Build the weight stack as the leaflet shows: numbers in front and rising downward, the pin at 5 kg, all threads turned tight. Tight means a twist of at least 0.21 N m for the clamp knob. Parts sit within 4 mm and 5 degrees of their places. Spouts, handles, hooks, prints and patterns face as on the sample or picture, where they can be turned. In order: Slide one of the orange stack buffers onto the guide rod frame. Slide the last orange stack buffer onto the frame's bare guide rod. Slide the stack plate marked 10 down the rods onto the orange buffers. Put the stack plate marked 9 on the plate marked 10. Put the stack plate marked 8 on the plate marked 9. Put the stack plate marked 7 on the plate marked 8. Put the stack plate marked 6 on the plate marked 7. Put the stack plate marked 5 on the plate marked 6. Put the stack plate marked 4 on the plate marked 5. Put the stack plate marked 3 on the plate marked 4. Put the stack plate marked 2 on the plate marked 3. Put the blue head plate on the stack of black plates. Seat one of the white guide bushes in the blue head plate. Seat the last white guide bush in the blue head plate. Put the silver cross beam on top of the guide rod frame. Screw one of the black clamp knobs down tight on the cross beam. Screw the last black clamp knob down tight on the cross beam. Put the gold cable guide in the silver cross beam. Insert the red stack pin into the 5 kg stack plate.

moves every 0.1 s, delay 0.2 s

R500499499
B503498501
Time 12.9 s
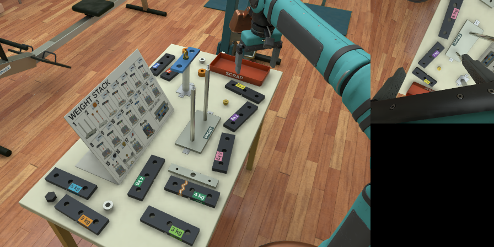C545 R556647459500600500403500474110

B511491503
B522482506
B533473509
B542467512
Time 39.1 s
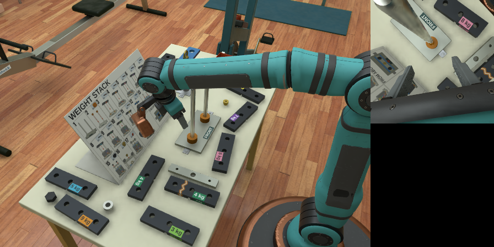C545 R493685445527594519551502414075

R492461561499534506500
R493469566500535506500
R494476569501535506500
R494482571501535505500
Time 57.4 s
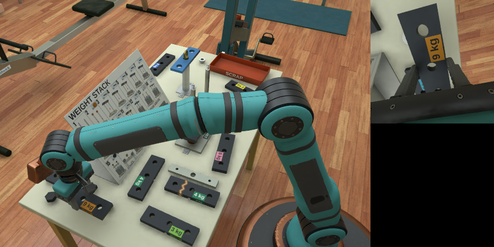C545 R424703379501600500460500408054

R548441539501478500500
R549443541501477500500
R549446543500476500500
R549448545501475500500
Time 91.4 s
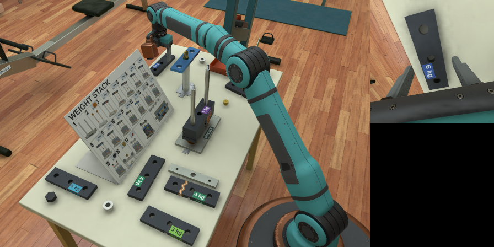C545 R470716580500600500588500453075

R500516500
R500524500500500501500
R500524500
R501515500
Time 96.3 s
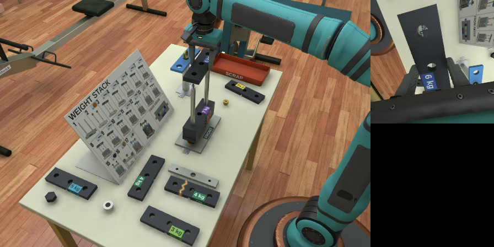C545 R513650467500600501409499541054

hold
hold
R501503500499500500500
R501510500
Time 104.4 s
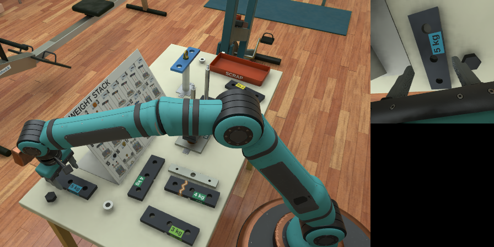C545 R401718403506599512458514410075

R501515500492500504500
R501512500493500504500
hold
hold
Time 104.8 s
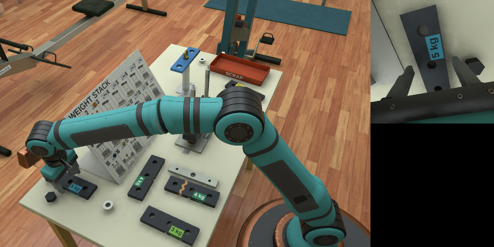C545 R401724403502600503458504409075

hold
R501498499500500500475
hold
hold
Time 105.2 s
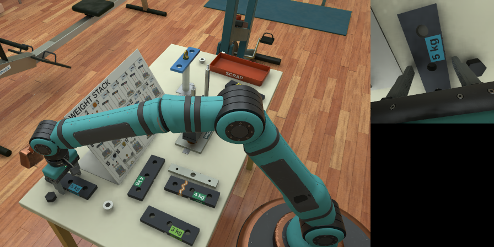C545 R401725403500600502457502410070

hold
hold
R501498500500500500494
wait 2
R501490499
R501481497
R503466490500498500500
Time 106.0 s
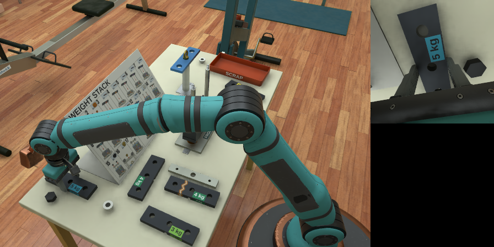C545 R401725403501600501457502410054

R507452483500496500500
R517439475501491500500
R528434473501486500500
R541432477501480500500
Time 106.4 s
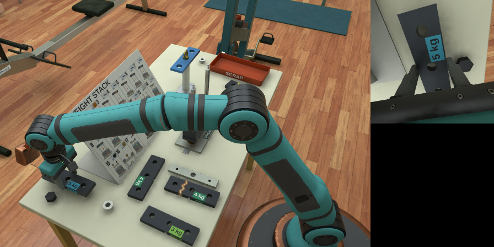C545 R402715400501600502460502408054

R550437486501476500500
R555441499501474499500
R558445509501473499500
R559447519501473499500
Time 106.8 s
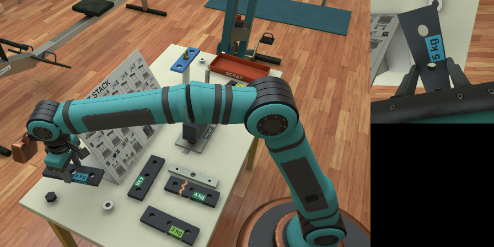C545 R415694393500600503483503402054

R559450526500473500500
R558452533500474500500
R557455537500475500500
R556457541501476500500
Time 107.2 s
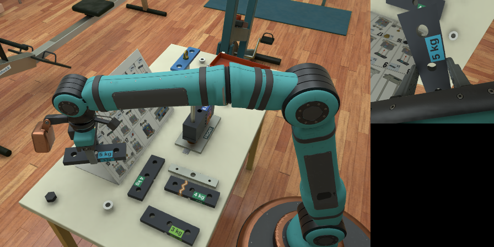C545 R435678399500600504515504401054

R556458544501477500500
R555459547500477500500
R555460549500478499500
R554463551500479499500
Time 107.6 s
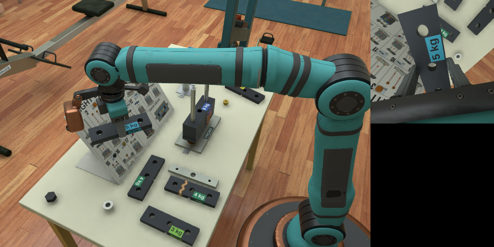C545 R455663415498600504546505411054

R554464552500480499500
R554466553500481500500
R555468554500481500500
R556472554500482500500
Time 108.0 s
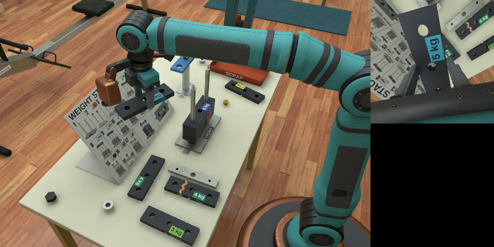C545 R473652433498600503566504425054

R558476554500482499500
R560482553500483499500
R561489551499483499500
R558500544499485499500
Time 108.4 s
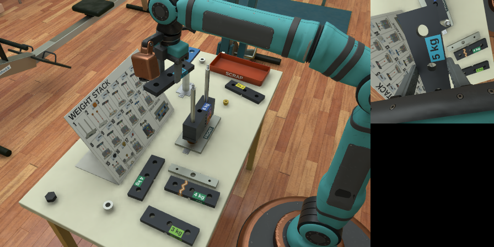C545 R492644451497600502581503442054

R551511535499488499500
R537519522500492499500
R524521513
R512515506501498499500
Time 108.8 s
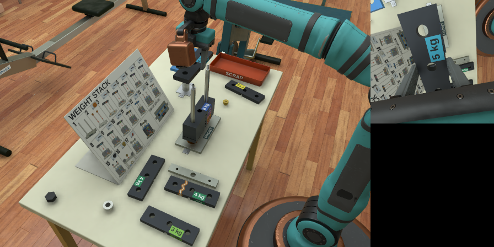C545 R508646463498600500589502454054

hold
R502499500
hold
hold
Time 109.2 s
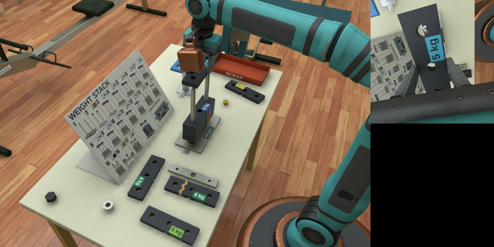C545 R512652465499600501590502457054

R502503499
R502511498499500501500
R502517498
R501517498
R502517499
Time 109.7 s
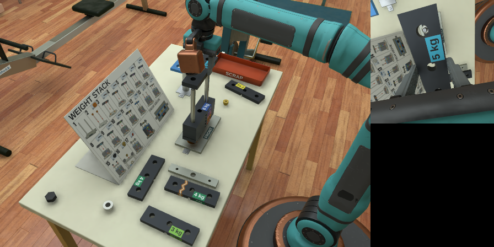C545 R512655465498600500590502457054

R501518499501500501500
R502526499502500503500
R501534499503500505500
R502540499503500506500
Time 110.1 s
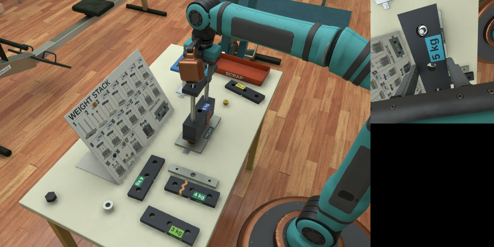C545 R512661465498600500590502457054

R501540499503500506500
R501538499
R501535499501500503500
R501535500
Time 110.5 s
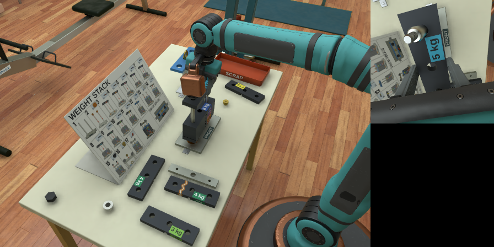C545 R512675465492600503590509457054

R501535500
R501530500
R501523499
R501511499
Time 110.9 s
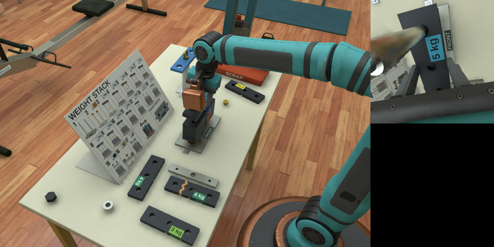C545 R512691465489599504590511457054

hold
R501498499
hold
hold
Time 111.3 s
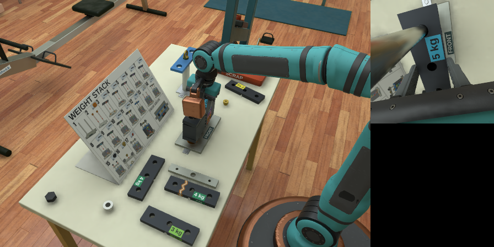C545 R512696465490599504590511457054

R501501499500500500524
hold
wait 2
R501493500
R501483500
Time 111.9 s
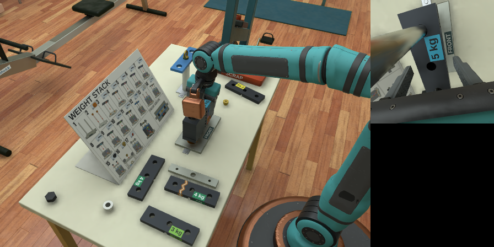C545 R512696465490599504590511457078

R501466500
R501448500
R501437499500500501496
R501433499
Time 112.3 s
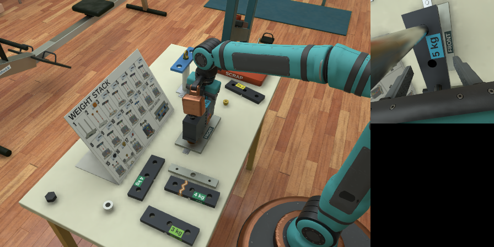C545 R512692465490599504590511457078

R499439494500501500500
R496449487500502499500
R490463475500502498500
R483476462499502498500
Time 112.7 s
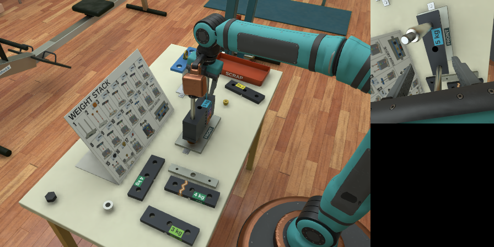C545 R512668464489599504589511457074

R474492451498502497500
R467507444497502496500
R460522443497501496500
R457533445497499496500
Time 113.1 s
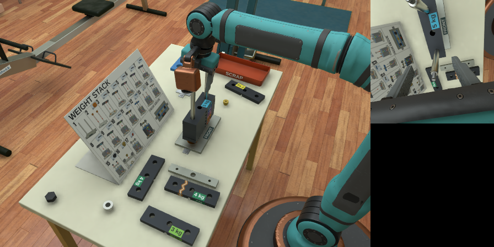C545 R507661454492600503589509454074

R455542450498497497500
R455548455498495497500
R455553459498494498500
R456555462498494498500
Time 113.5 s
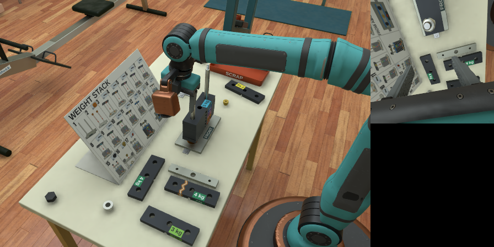C545 R491672433497600501589503455074

R459557463499495499500
R462559463499496500500
R467560464
R472560467
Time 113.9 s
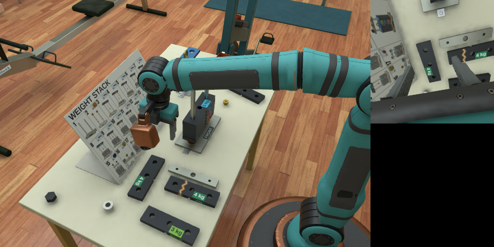C545 R476691420500600500592500461074

R479554474
R487545483
R494530491
hold
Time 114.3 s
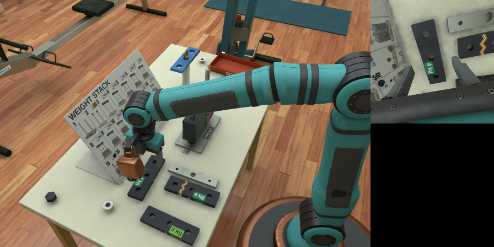C545 R467710410500600499592500462074

hold
hold
R501499500501500500500
hold
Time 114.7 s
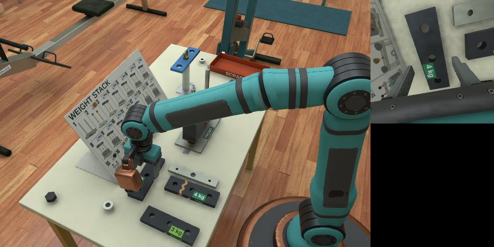C545 R466716409500600499592500462074

hold
hold
R501508499
R501517500500499500500
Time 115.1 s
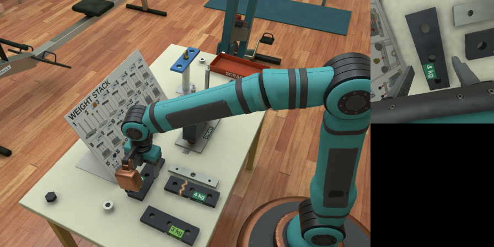C545 R466716409500600500592500462074

R502525500
R501524500
R501517500
hold
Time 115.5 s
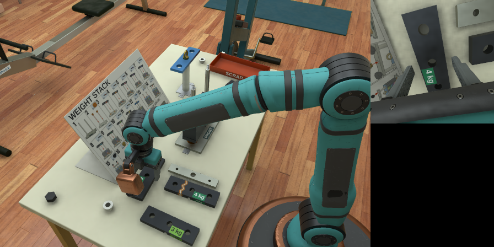C545 R466722409500600500593500463074

hold
R501498499500500500475
hold
hold
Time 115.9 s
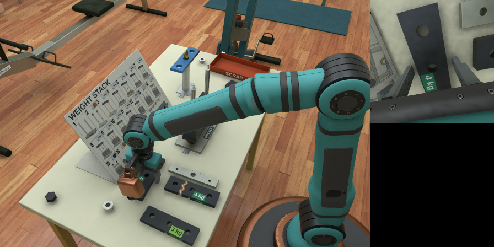C545 R466726409500600500593500463073

hold
hold
R501498500500500500494
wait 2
R502489500500501500500
R502478500500502500500
R505462504500509501500
R509449508500516501500
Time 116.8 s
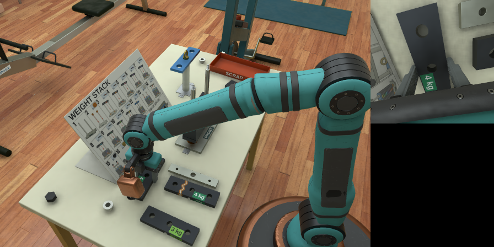C545 R466724409501600500592499462054

R513438514500526501500
R516434517501533500500
R517436520501538500500
R518440521501540500500
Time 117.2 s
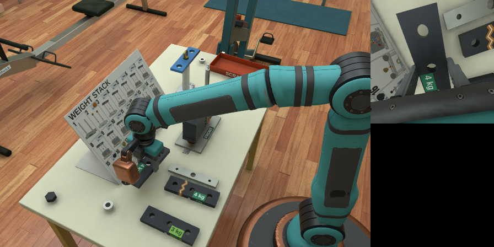C545 R469709412500600499583500444054

R518444523500541500500
R518446523500542500500
R518449523501543500500
R518451523501543500500
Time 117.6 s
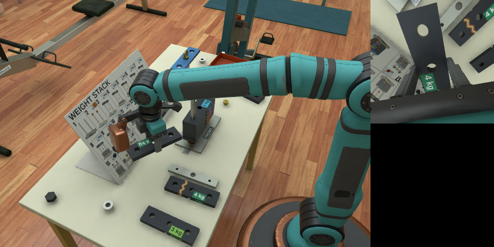C545 R475688421500600500542500409054

R518452523501543500500
R518454524500543500500
R519456524500543500500
R520456524500543500500
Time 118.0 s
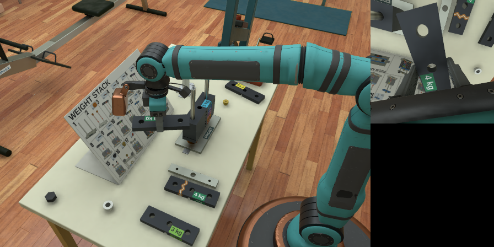C545 R481673429500600500492500400054

R521457524501543499500
R522457525501544499500
R523459525500544499500
R526460526500543500500
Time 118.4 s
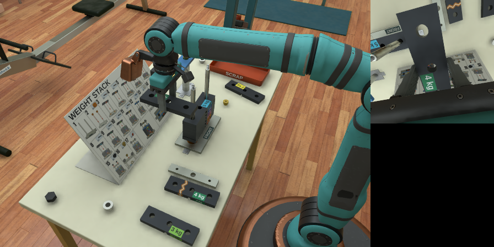C545 R487661436501600500449500414054

R528461526500543500500
R531464528501543500500
R533468529501543500500
R534474531501543500500
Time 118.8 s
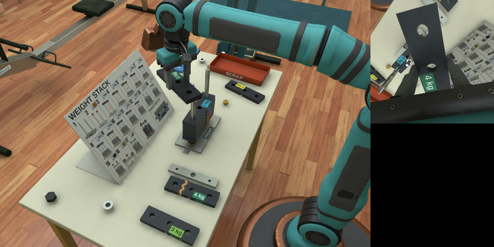C545 R495649445501600499413500451054

R534483533501543500500
R532494534501543500500
R528508533501541500500
R522519530500536500500
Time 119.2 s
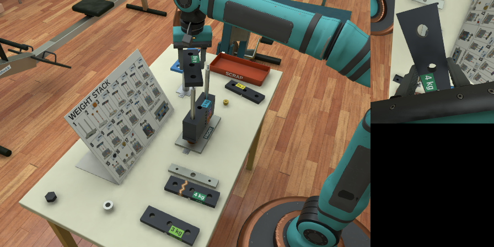C545 R506642456500600499400500500054

R515525522500526500500
R509525513500516500500
R505516505
hold
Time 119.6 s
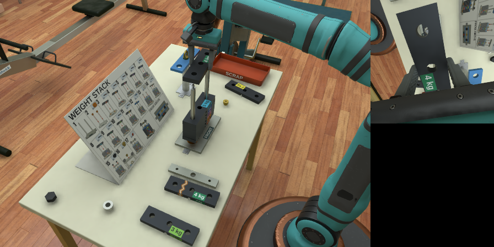C545 R513649465500600499408500539054

R501499500
hold
hold
hold
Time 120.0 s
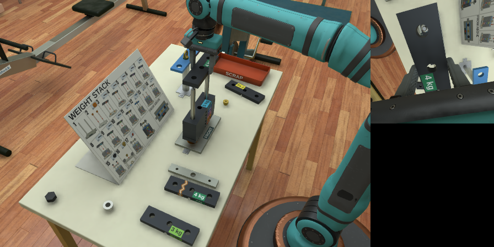C545 R513653466500600500410500543054

R501502499
R501509498500501500500
R501515498
R501516499
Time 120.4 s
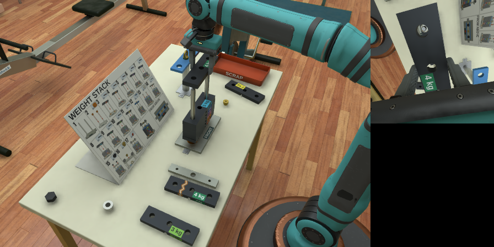C545 R513655466500600500410500543054

R501515499
R501515499
R501520499500500499500
R502528499499500498500
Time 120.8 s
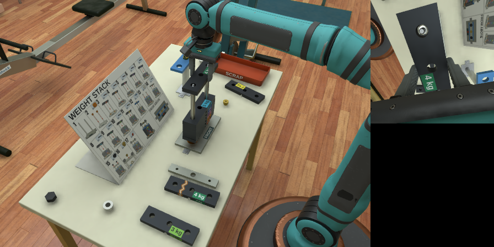C545 R513662466500600500410500544054

R502535500499500497500
R501539500498500497500
R501537499
R501535499499500498500
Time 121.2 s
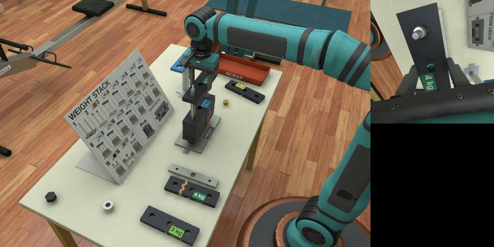C545 R513672466502600499410503544054

R501533499
R501532499
R501527499
R502519499
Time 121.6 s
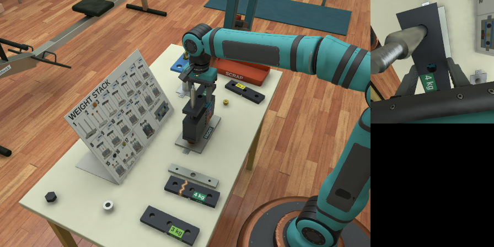C545 R513686466505600498410505544054

R502508500
hold
R501497500
hold
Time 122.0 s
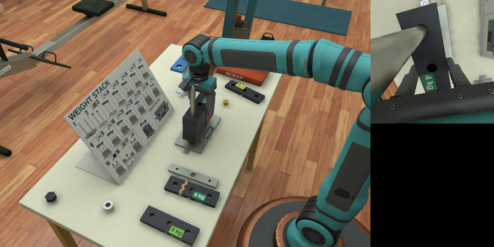C545 R513693466504600498410505544054

hold
R501500499500500500524
hold
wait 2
R501493499
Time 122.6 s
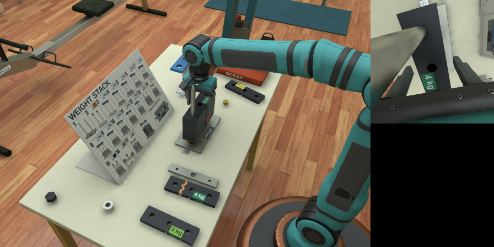C545 R513693466504600498410505544078

R501482499
R501465499
R501449500
R501441500500500500496
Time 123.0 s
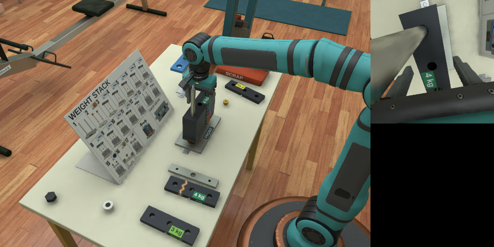C545 R513690466505600498410505544078

R501443499500499500500
R498448493500496500500
R493452484500491500500
R487458471500485501500
